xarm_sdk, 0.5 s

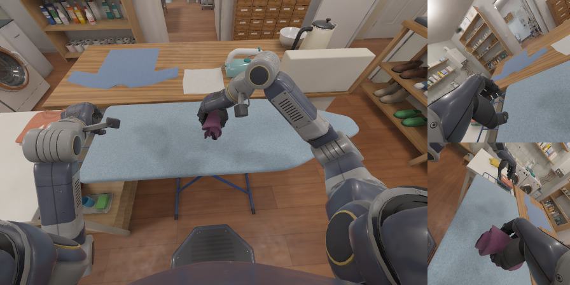R 457 -30 356, 0 0 -100, 33 94 0, 28, tips 15 25 124, 21 68 125, 4 68 125, -13 63 122, -28 66 109. L 485 344 366, 40 14 -91, -85 -31 -42, 40, tips 15 -19 124, 21 -74 125, 4 -75 125, -13 -75 122, -27 -77 109. Base. Camera 104 -5 770, 56 -4 -83, -8 -100 0
right.set_servo_cartesian([456.6, -30.2, 356.2, -179.9, -0.1, 160.9])
right.set_gripper_position(248)
right.move_thumb(15.3, 25.1, 124.0)
right.move_index(21.2, 67.7, 125.1)
right.move_middle(3.9, 68.5, 125.2)
right.move_ring(-12.9, 63.4, 121.7)
right.move_little(-28.0, 65.7, 109.5)
left.set_servo_cartesian([484.6, 344.2, 365.5, -155.1, -0.1, -69.9])
left.set_gripper_position(359)
left.move_thumb(15.0, -19.1, 124.1)
left.move_index(21.0, -74.5, 125.5)
left.move_middle(4.2, -74.7, 125.4)
left.move_ring(-12.9, -74.6, 121.9)
left.move_little(-27.2, -76.8, 109.0)
base.move(0.0, 0.0, 0.0)

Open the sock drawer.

right.set_servo_cartesian([456.6, -29.9, 356.2, -179.8, -0.1, 160.9])
right.set_gripper_position(235)
right.move_thumb(14.7, 26.1, 123.8)
right.move_index(21.4, 67.2, 125.0)
right.move_middle(3.8, 68.4, 125.2)
right.move_ring(-12.8, 63.5, 121.5)
right.move_little(-27.8, 65.4, 109.4)
left.set_servo_cartesian([484.6, 344.5, 365.4, -155.1, -0.1, -69.9])
left.set_gripper_position(358)
left.move_thumb(14.9, -19.2, 124.1)
left.move_index(20.9, -75.0, 125.5)
left.move_little(-27.2, -76.3, 109.0)
base.move(-9.0, 18.4, 0.0)
